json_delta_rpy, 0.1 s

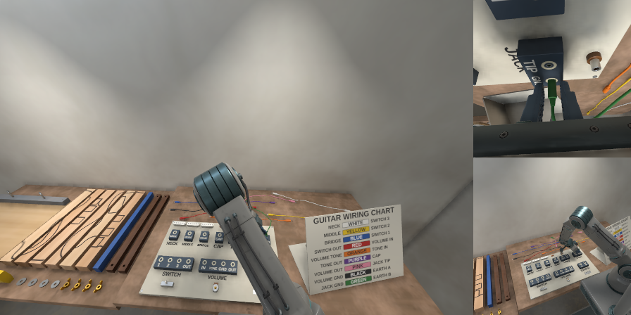R 464 47 59, -2 -65 -76, 100 -1 -2, 21. Base. Camera 13 155 769, 85 5 -53, 6 -100 0

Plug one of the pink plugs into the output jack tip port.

{"arm": {"position": {"x": 0.0, "y": 1.1, "z": 2.6}}}
